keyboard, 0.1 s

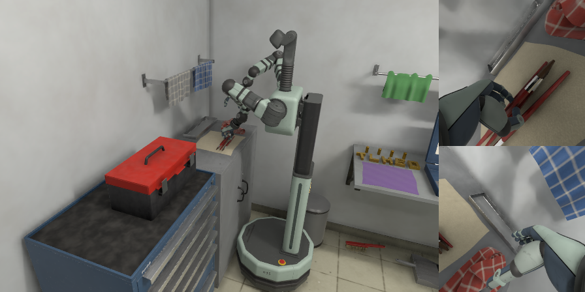R 98 644 1948, 0 100 0, -94 0 35, 81, tips 13 -10 103, 18 89 104, 3 90 105, -11 90 102. L 62 811 1763, 0 100 -1, 94 0 -35, 4, tips 15 -26 90, 16 -48 92, 6 -37 54, -8 -35 48. Base. Camera 1734, 1 44 90, 100 -2 0

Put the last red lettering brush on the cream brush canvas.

L> f2 x4
